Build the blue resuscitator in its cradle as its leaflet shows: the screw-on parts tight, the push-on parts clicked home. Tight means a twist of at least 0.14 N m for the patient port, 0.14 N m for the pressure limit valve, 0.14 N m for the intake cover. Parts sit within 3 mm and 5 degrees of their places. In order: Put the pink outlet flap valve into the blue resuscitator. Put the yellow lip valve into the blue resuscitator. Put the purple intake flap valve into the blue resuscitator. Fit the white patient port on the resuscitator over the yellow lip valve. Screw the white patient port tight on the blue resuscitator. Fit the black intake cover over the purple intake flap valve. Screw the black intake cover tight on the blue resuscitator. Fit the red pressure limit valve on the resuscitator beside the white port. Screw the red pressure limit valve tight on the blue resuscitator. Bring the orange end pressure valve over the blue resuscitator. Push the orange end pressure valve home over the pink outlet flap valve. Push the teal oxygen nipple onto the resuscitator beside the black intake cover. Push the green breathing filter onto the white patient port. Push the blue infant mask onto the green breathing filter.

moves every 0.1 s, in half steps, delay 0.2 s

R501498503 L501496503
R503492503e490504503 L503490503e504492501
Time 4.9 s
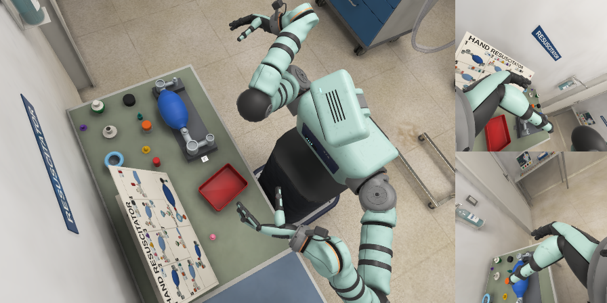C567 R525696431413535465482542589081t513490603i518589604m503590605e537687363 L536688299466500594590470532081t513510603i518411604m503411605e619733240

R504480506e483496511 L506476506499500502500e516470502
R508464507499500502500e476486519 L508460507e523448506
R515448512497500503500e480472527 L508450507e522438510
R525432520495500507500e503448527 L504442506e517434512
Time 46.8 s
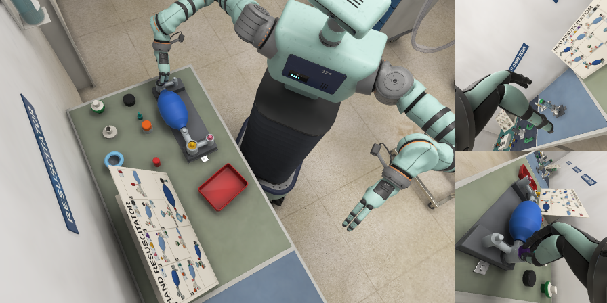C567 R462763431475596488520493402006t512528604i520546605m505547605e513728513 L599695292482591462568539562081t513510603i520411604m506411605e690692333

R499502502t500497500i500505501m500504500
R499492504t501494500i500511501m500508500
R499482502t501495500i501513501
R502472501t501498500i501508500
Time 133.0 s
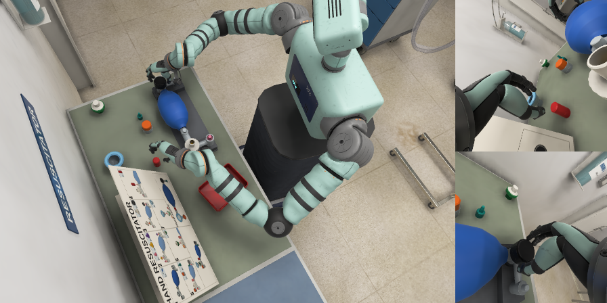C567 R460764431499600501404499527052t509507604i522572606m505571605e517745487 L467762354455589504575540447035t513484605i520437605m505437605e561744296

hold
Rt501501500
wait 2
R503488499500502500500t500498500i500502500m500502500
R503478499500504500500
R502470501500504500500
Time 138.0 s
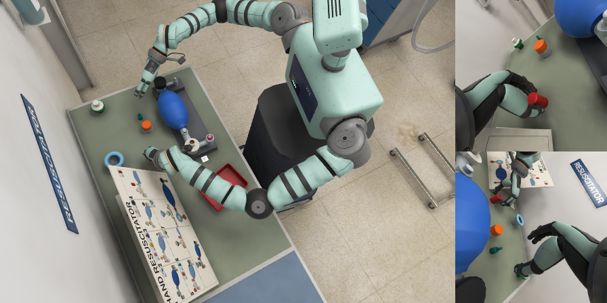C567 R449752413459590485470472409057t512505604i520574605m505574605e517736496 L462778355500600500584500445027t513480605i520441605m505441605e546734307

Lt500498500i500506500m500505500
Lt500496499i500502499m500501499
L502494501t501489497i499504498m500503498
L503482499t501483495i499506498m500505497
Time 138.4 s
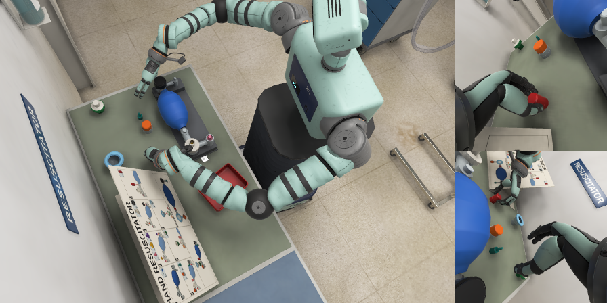C567 R449752413459590485470472409057t512505604i520574605m505574605e517736495 L462778355500600500584500445020t513478605i520446606m505445606e546734307

L504468499t501483495i499507498m499507497
L509464503502492507500i499508498m499508497
L514464507502482513500i499509497
L522462514503472516500t502485495
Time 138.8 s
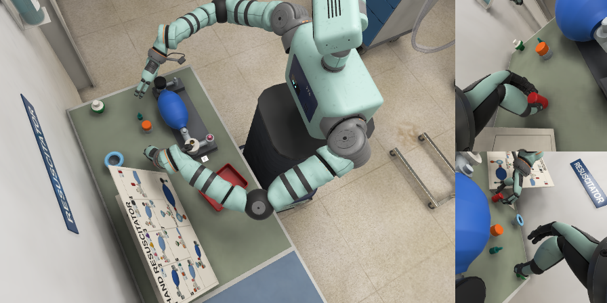C567 R449752413459590485470472409057t512505604i520574605m505574605e517736496 L462774355499600500584501446018t513476604i520445605m505445605e546732305

L531458522507464517500
L536458530508458513500
L535460534510452508500
L534462536511450504500
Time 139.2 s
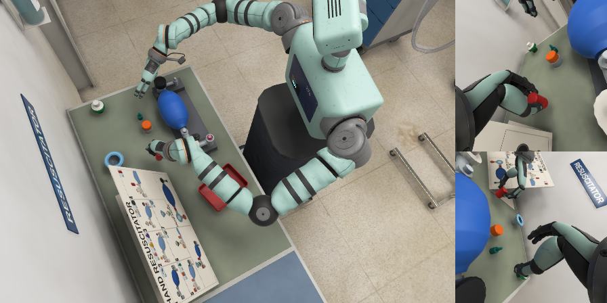C567 R449752413459590485470472409057t512505604i520574605m505574605e517736496 L466767358488599501592512463018t513476604i520446605m505445605e549734302

L536466536511450500500
L537468539510452497500
L536468541506452494500
L536470541506456489500
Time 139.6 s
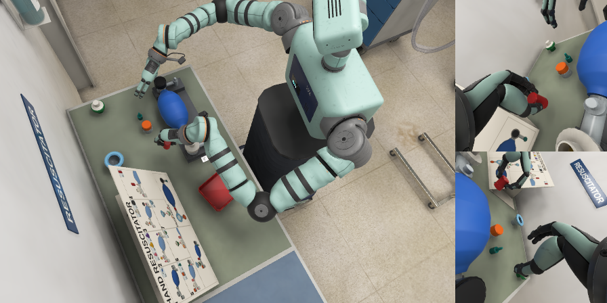C567 R449752413459590485470472409057t512505604i520574605m505574605e517736495 L473759366484599503599516500018t513476604i520446605m505446605e548738307

L536474541503460486500
L533480537500468483500e478500573
L528486535498476482500e477486558
L520496526497482486500e483484541
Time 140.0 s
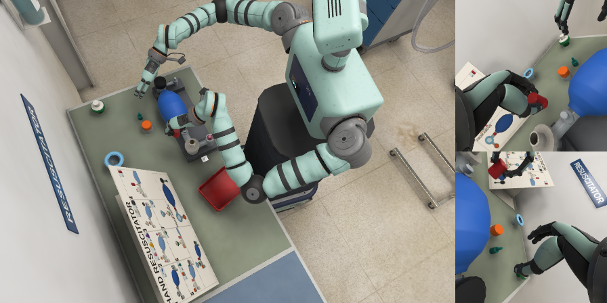C567 R449752413459590486470472409057t512505604i520574605m505574605e517736495 L481753375489599503594510534018t513476604i520446605m505446605e544742323

L515504516497490490500e489488524
L510502508498496495500e494492511
L506500502499498497500
hold
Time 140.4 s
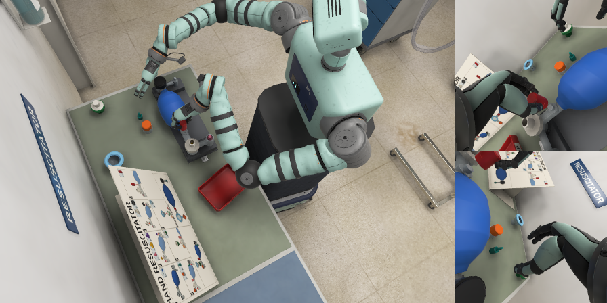C567 R449752413459590485470472409057t512505604i520574605m505574605e517736495 L485752381499600500589501546018t513476604i520446605m505446605e540739332

hold
L506504500e498498493
L508510501e498496487
L509512499501500503500e501494485
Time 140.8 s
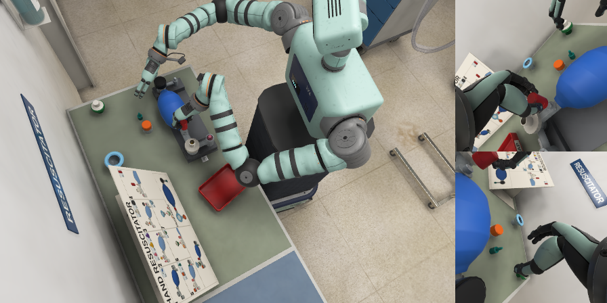C567 R449752413459590485470472409057t512505604i520574605m505574605e517736495 L486753381500600500588500547018t513476604i520446605m505446605e540739333

L508512501e501494485
L506512500e498492489
L503510499e495492490
L503508499e497490490
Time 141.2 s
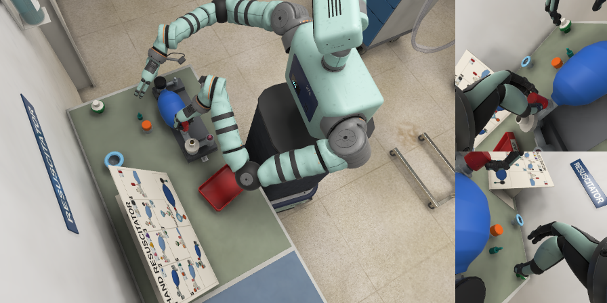C567 R449752413459590485470472409057t512505604i520574605m505574605e517736495 L487757382499600500588501547018t513476604i520446605m505446605e540738330

L503508497e497490490
L503508499e497490490
L503510499e496492492
L503510497i498507498m501506498e500496494
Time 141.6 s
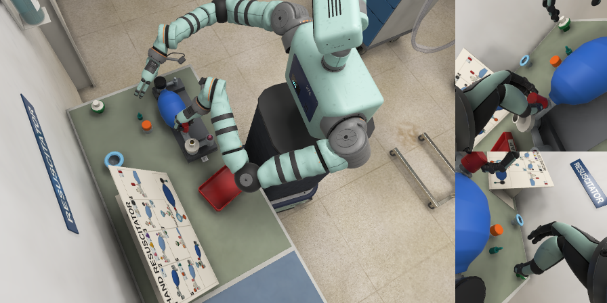C567 R449752413459590485470472409057t512505604i520574605m505574605e517736495 L487759382499600500588501547017t513477604i520447605m505446604e539736328

hold
hold
hold
L501508498500488500500m500505499e492490506
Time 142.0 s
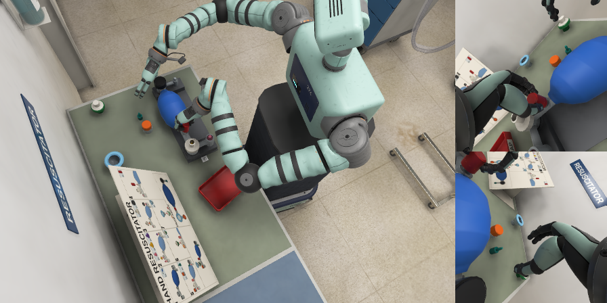C567 R449752413459590485470472409057t512505604i520574605m505574605e517736495 L487759382498600500588502547018t513478604i520447605m505447604e539734327

L501508498500474500500e484472509
L503506499500468500500e481460512
L504500501500468500500i499509497m499508497e480452514
L506500500500470500500e480450514
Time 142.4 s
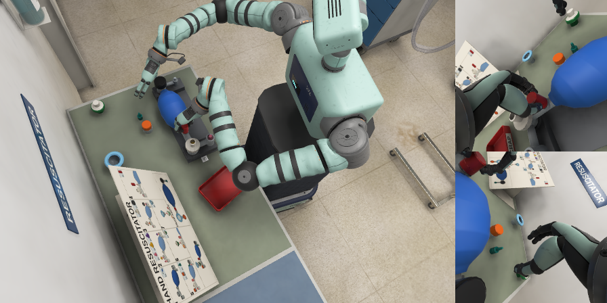C567 R448752413459590486470472409057t512505604i520574605m505574605e517737495 L486761381498600500582502558018t512476604i520446605m506445605e537731327

L504500499500474500500e483452513
L504500499501484498500
L505498498e494482504
Lt506487496m500511496e497488501
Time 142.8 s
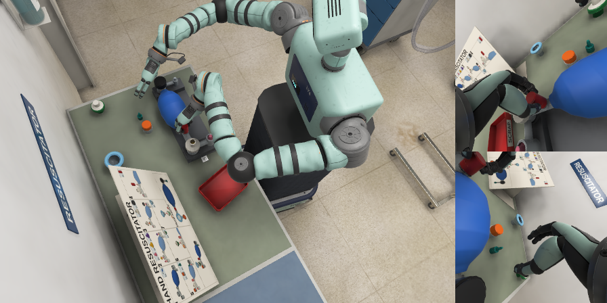C567 R448752413459590485470472409057t512505604i520574605m505574605e517737495 L486761382498600499568502573017t510475603i520446605m505444606e533720330

hold
hold
Lt507486496i498510497
L504498499500504500500t507485496
L506500500500530500500t507484496i497511497e508522477
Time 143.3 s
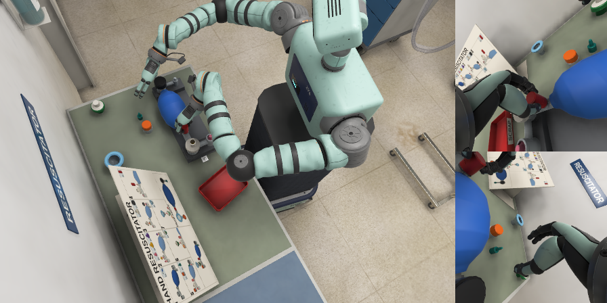C567 R449752413459590485470472409057t512505604i520574605m505574605e517736495 L486761381499600499568501574017t510475603i521446605m506444606e532717330

L506500500500560500500t507483495m499512495
L505500498500586500500
L504500499500602500500
L504500499500608500500
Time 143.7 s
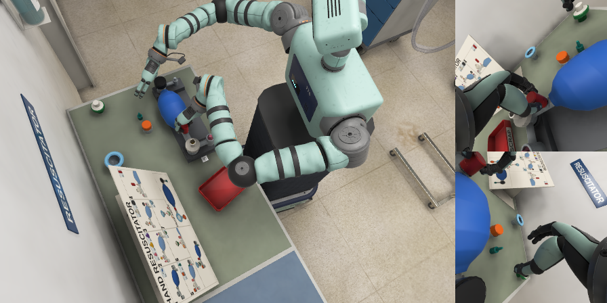C567 R449752413459590485470472409057t512505604i520574605m505574605e517737495 L486761381499600499582501557017t514474604i520444606m506444605e534721325

L506500502500610500500t501484495i499513496m499510496e534506427
L506500502502610501500
L506500502502610501500
L506500500502610501500
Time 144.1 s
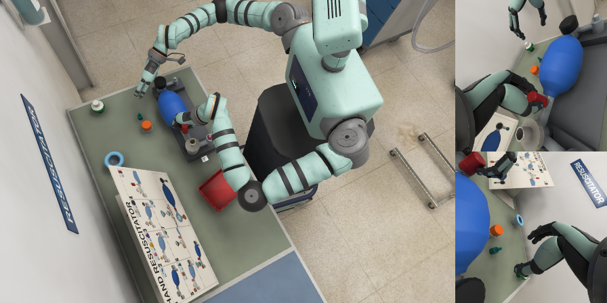C567 R449752413459590486470472409057t512505604i520574605m505574605e517737496 L486761381500600500598500481017t516475604i519444606m506445605e541726309

L504500499502612501500
L504500501502610501500
L504500501502610501500t501484495e475506551
R503496499 L504500501502610501500
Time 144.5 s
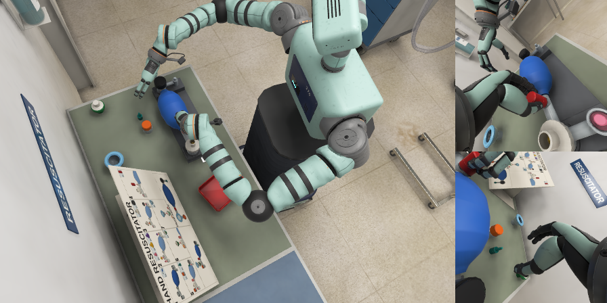C567 R448752413459590486470472409057t512505604i520574605m505574605e517737496 L486761381500600500553500415017t514475604i520445605m505445605e543725304

L504500501502608501500
L504500501502596501500
L506500502502578501500
L506500502500546500500
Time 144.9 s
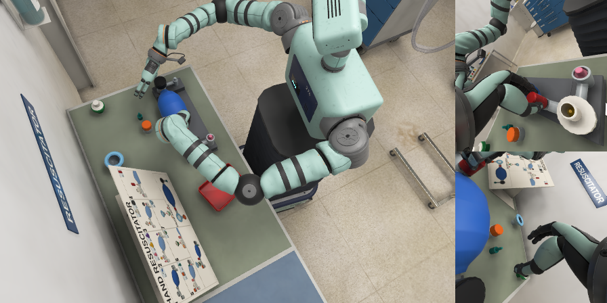C567 R448752413459590486470472409057t512505604i520574605m505574605e517736495 L486761381501600501466501406017t514475604i520446605m505446605e535721322

hold
Lt499482495i498510497m500507497
L506500500501502503500
hold
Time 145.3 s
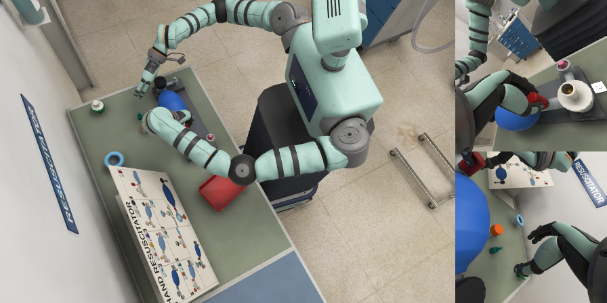C567 R448752413459590486470472409057t512505604i520574605m505574605e517736495 L486761381501600500442501419017t515476604i520447605m505447605e533719328

L504500499
L503496499500500500500
hold
L504498499
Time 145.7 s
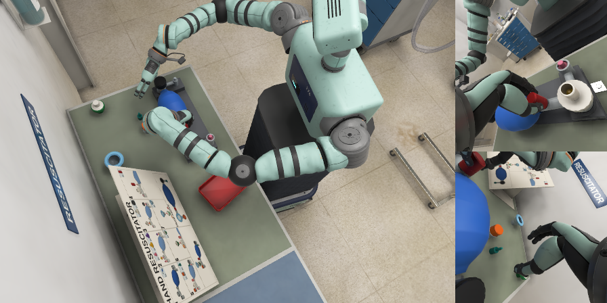C567 R449752413459590485470472409057t512505604i520574605m505574605e517736495 L486761381500600500442501419017t514476605i519446605m504447605e533719327

hold
L503496499
Lt499482494
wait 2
L504498499t499483494
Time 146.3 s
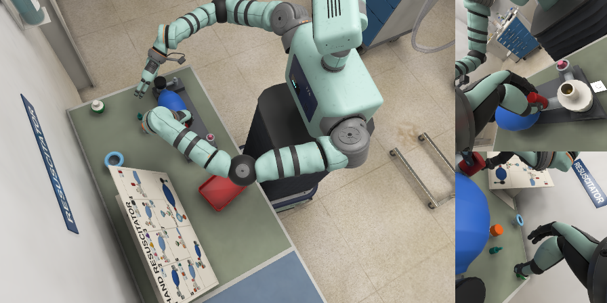C567 R449752413459590485470472409057t512505604i520574605m505574605e517736495 L486761381500600500442500419017t514476604i519446606m504446605e533719328

L504498499500502500500t500492498i500505499m500504499
L504500499500504500500t501500500i500499500m500500501
L504500499502504501500t501501500m500499500
L504500499503496499500t500501500i499498500m500498500
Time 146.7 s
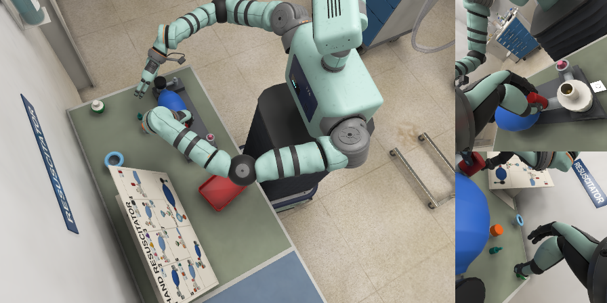C567 R448752413459590485470472409057t512505604i520574605m505574605e517736495 L486761381500600500441500419018t513476604i520446606m504446606e533719328

L504500499500466500500t500501500i500498500m500497499
L504498499498434499500t500502500i500496500m500496500
L505496498500410500500t500504500i500495500m500495500
L503494497500398500500t500504500i500496500m501496500
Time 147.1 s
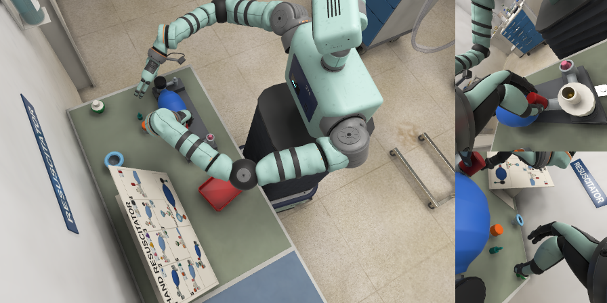C567 R448752413459590485470472409057t512505604i520574605m505574605e517737495 L486761381501600500462500407024t513480605i519443606m504443605e535722321

L503494497500394500500t499502500
L503496499502392501500i501499500
L502496501502392501500
L502496501500392500500e505490487
